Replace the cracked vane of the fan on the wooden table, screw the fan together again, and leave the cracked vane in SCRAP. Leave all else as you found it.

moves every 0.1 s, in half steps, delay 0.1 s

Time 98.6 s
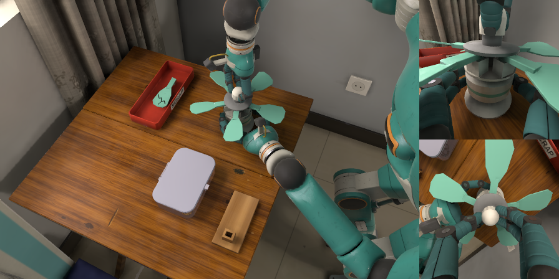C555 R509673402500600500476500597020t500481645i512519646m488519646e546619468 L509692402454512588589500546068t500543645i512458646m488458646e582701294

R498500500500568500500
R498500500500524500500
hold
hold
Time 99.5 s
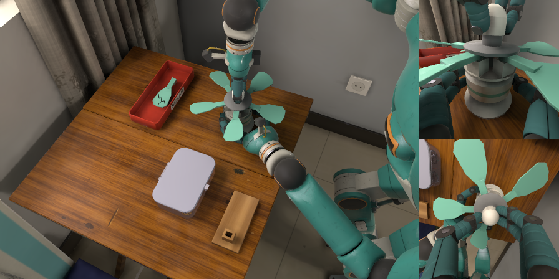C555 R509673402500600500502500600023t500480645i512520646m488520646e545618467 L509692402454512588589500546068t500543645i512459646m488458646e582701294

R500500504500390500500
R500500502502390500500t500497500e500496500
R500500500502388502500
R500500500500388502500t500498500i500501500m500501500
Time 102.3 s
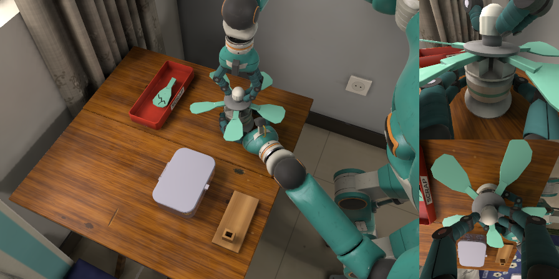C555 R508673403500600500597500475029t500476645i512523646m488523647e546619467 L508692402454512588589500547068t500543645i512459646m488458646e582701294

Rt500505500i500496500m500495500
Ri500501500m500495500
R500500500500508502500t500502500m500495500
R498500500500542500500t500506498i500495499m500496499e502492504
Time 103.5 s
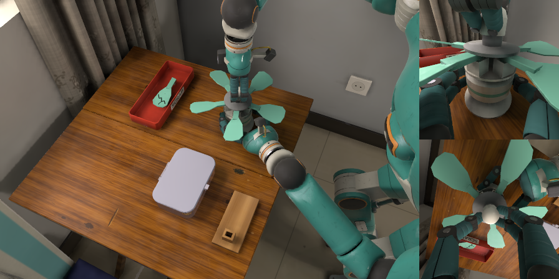C555 R508673404500600500496500400018t500483645i512521646m488516646e546619468 L508692402454512588589500546068t500543645i512459646m488458646e582701294

R502500500498600500500
R502500500498600500500e502494502
R502500500500598498500
R502500498500582498500t500524488i500478491m500482492
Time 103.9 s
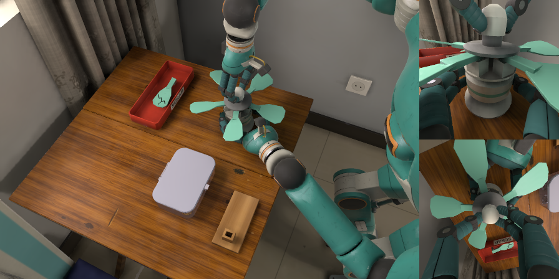C555 R509673404500600500429500430018t500483645i512520646m488516646e547618468 L508692402454512588589500546068t500543645i512459646m488458646e582702294

R502500498500564500500t500527486i500476490m500479491
R502500498500556500500t500530483i500473488m500477489
R500500498500556500500t500531482i500472488m500476489
R500500498498556500500 Li500531493m500530493
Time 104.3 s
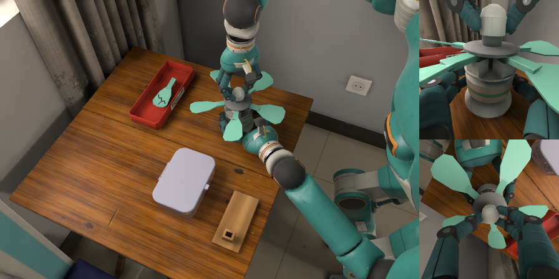C555 R509673404500600500404500472017t500483644i512520646m488515646e546618468 L509692402454512588589500546068t500543645i512459646m488458646e581702294

R500500498498556500500i500473488
R500500498500556500500
R500500498500558498500e500494500
R498500498500558498500
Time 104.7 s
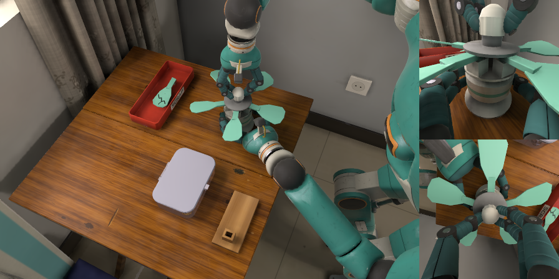C555 R509673403500600500401500513017t500483644i512520646m488515646e547619468 L509692402455512588589500546068t500543645i512458646m488458646e581702294

R498500498500554500500
R498500498500534500500
R498500498
Ri500472487m500481491
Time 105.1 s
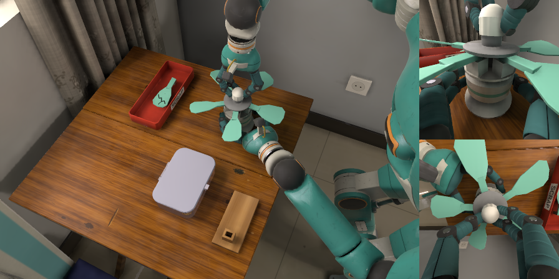C555 R510673403500600500409500541015t500484644i512520646m488511645e546618468 L508692402455512588589499545068t500543645i512458646m488458646e581701293

hold
Rt500524488i500478491m500487494
Rt500509497i500492498m500495498
Rt500499500i500501500m500501500
R496500498498504500500t500498500i500502500m500502500
Rt500497500i500503500m500503500
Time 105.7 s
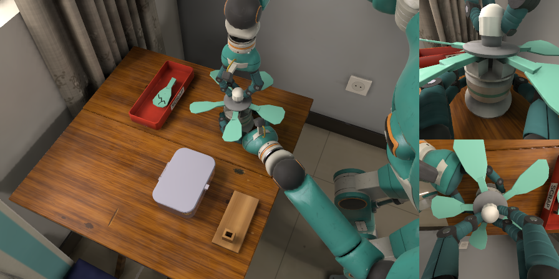C555 R510673403500600500409500542017t500482645i512521646m488512645e547618468 L508692402455512588589499546068t500543645i512458646m488458646e581701293

Rt500497500i500504500m500504500
R498500498500492500500t500495500i500505500m500511501
R498500496500454502500t500494500i500502500m500514501
R498500496500416502500m500513501
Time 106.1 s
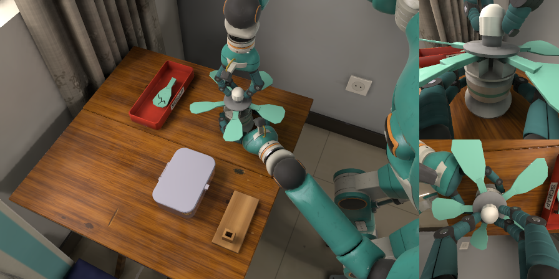C555 R509673403500600500409500541026t500478645i512525646m488517645e547618468 L508692402454512588589500546068t500543645i512459646m488458646e581701294

R498500498502398500500t500498501i500499500m500504501
R496500500502394500500m500499501e498496498
R498500500500394502500
R500500500500396502500
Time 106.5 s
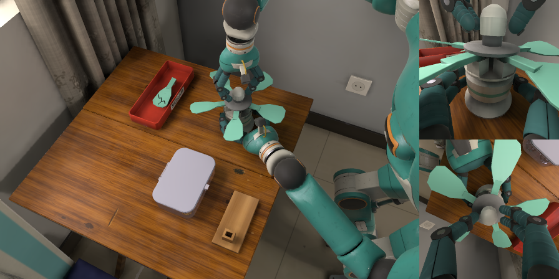C555 R509673403500600500404500472036t500473645i512525646m488527647e546618468 L508692402454512588589500546068t500544645i512459646m488458646e582701294

R500500500502396500500
R500500500502396500500
R500500500500394502500e500496500
R500500500500402502500
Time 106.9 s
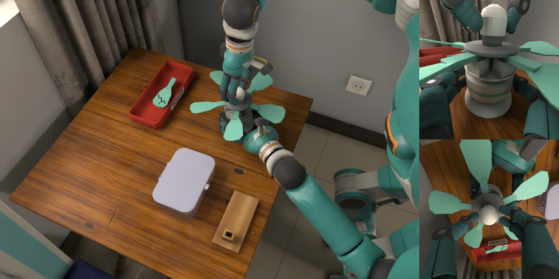C555 R509673403500600500453500412035t500474646i512525646m488525647e546619467 L508692402454512588589500547068t500544645i512459646m488458646e582701294

R500500500500438500500
R500500500
hold
hold
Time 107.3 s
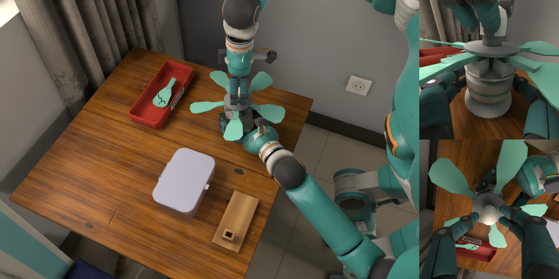C555 R508673403500600500499500400035t500474646i512525646m488525647e546619468 L508692402454512588589500547068t500544645i512459646m488458646e582701294

R500502502t500506500i500496500m500494500
R498502504
Rt500506500i500496500m500494500
Rt500506500i500496500m500494500
Rt500506500i500501500m500494500
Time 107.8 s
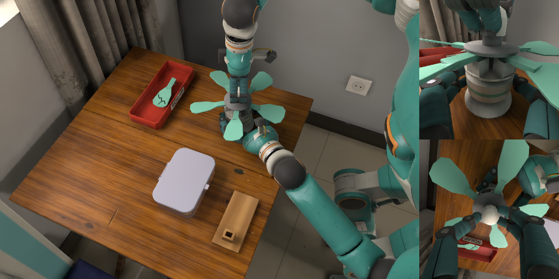C555 R508673403500600500498500400025t500479646i512522646m488520647e546619468 L509692402454512588589500547068t500544645i512459646m488458646e582701294

R500500500500504500500t500501500i500499500m500499500
R500500500500520500500t500514494i500489497m500490496
R500502500500536500500t500525487i500479492m500480491
R500500500500544500500t500525487
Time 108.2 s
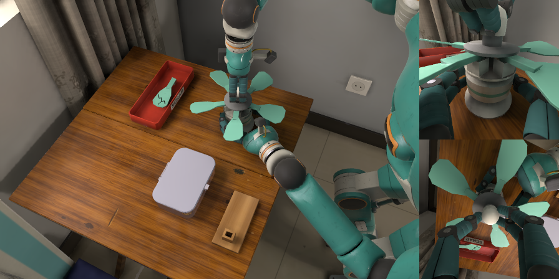C555 R508673403500600500492500400021t500482646i512521647m488518647e546619468 L509692402454512588589500546068t500544645i512459646m488458646e582701294

R502500500500546500500t500527486i500478492m500479491
R502500500500546500500t500529484i500476490m500477490
R502500500500546500500t500531481i500473488m500475488
R502500500500546500500m500479490e500494500
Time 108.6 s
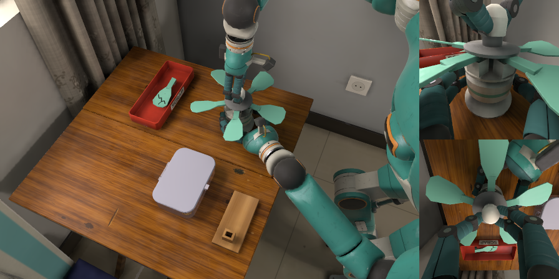C555 R508673404500600500459500409016t500484644i512520646m488513645e546619468 L509692402455512588589500546068t500544645i512459646m488458646e581701294

R502500498500544498500i500471487m500483491
R502500498500530498500t500530483m500483492
hold
hold
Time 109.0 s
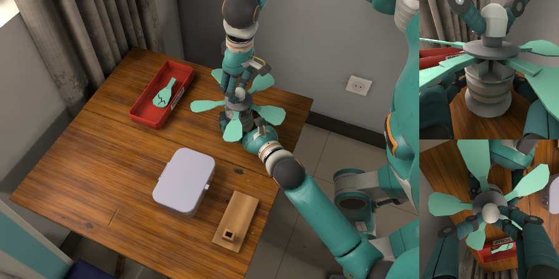C555 R509673404500600500436500423014t500485644i512521646m488510644e546618468 L509691402455512589589500545068t500544645i512459646m488458646e580701293

R502502500500496500500t500523488i500477491m500488495
R502502500500490500500t500508497i500492498m500496499
R502500498500490500500t500499500i500501500m500501500
R502502498500492500500t500498500i500502500m500502500
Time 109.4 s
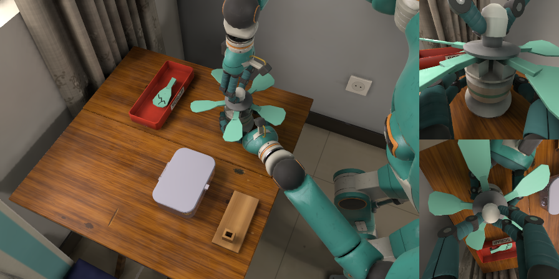C555 R509673404500600500439500421015t500485644i512522646m488511645e547618468 L509691402455512589589500545068t500544645i512459646m488458646e580701293

R502502498500494500500t500497500i500503500m500503500
Rt500497500i500503500m500504500
Rt500486501i500512500m500519502
Rt500480501i500516500m500530501
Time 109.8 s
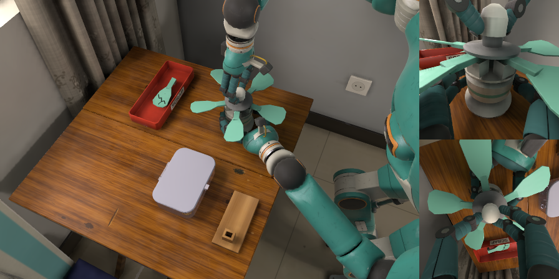C555 R509673404500600500442500419021t500481644i512525647m488513644e547618468 L509692402454512588589501546068t500544645i512459646m488458646e581701294

Ri500511500m500531500
R500498500t500491500i500504500m500514500 Lt500473496i500523496m500522496
R500484500m500501501 Lt500491499i500508499m500508499
R500468500m500495501 Lt500501500i500499500m500499500
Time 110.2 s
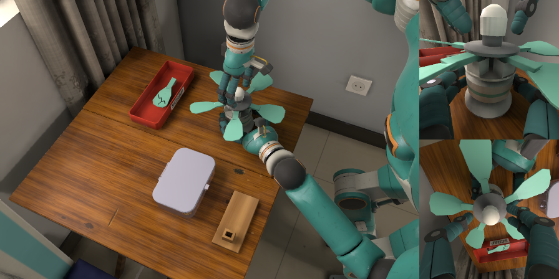C555 R509673403500600500442500418061t500462645i512538647m488543646e546618468 L508692402454512588589500547068t500544645i512459646m488458646e582701294

R506452503 Lt500502500i500498500m500498500
R515438504 Lt500503500i500497500m500497500
R527438507 Lt500503500i500496500m500496500
R537444508 L502500498t500511500i500488500m500489500
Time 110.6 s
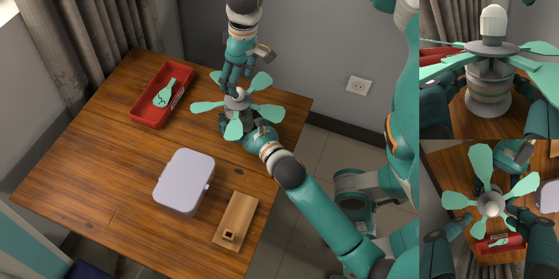C555 R510663404500600500442500418060t500461645i512538647m488538647e547614469 L509692402454512588589500547074t500547645i512456646m488455646e582702294

R545448509e522464514 L506500485t500512500i500487500m500487500
R545450509 L515498470t500509500i500490500
R535458508 L527496453
R525472505 L534498440t500501500
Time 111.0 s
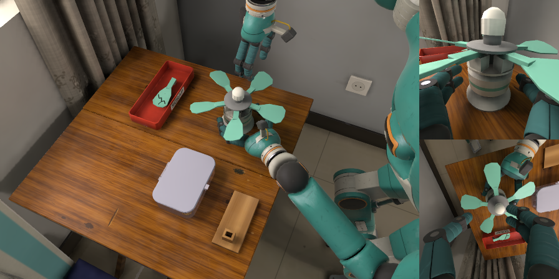C555 R519651406499600500442500418060t500461645i512538647m488538647e552607472 L510692399454512588589500547098t500558645i512444646m488443646e584701291

R512486503 L535498434
L535496432
R500500500 L535496434
R500500500 L535496438
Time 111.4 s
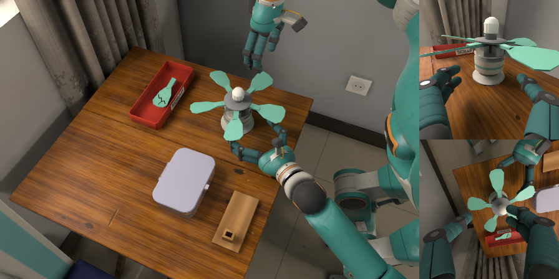C555 R523647407500600500442500418060t500461645i512538647m488538647e554605473 L518691385454512588588500547100t500559646i512442646m488442646e592701277

L528496449
L520498464
L510500481
hold
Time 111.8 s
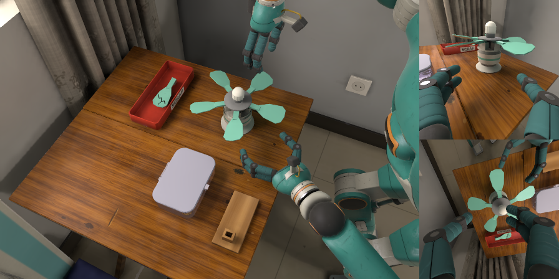C555 R523647407500600500442500418060t500461645i512538647m488538647e554605473 L524691373454512588588500547100t500559646i512442646m488442646e598698265

hold
hold
hold
hold
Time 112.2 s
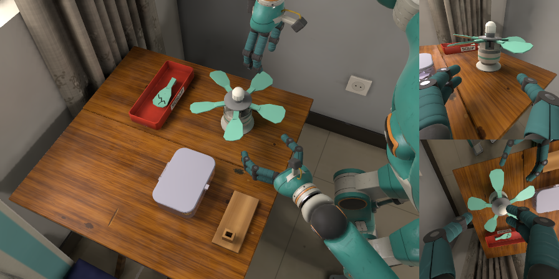C555 R523647407500600500442500418060t500461645i512538647m488538647e554605473 L524691372454512588588500547100t500559646i512442646m488442646e598698264

hold
hold
hold
hold
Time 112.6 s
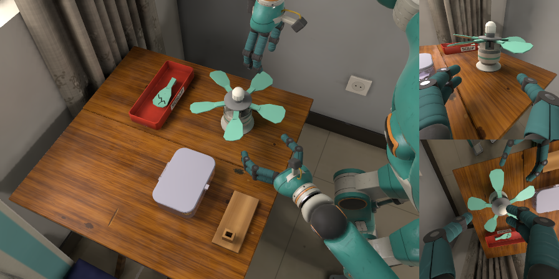C555 R523647407500600500442500418060t500461645i512538647m488538647e554605473 L524691372454512588588500547100t500559646i512442646m488442646e598698264

done
